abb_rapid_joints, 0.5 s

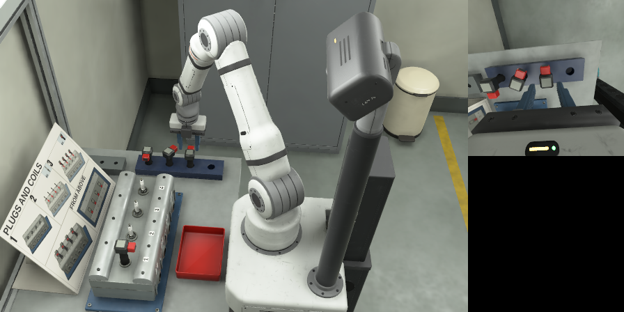R joints 54 35 118 1 26 -144, 334 -372 124, 1 0 -100, -100 2 -1, 44. Torso joints 605. Base. Camera 131 856 1341, 3 -70 -71, -100 -7 2
MoveAbsJ [53.8,35.0,118.3,0.8,26.3,-143.6], vmax, fine, tool0;
g_MoveTo 43.5;
Set_torso [604.7];
Set_base [0.0,0.0,0.0];

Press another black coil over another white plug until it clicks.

MoveAbsJ [53.7,40.0,117.5,-0.3,22.3,-143.0], vmax, fine, tool0;
Set_base [0.1,0.0,0.0];
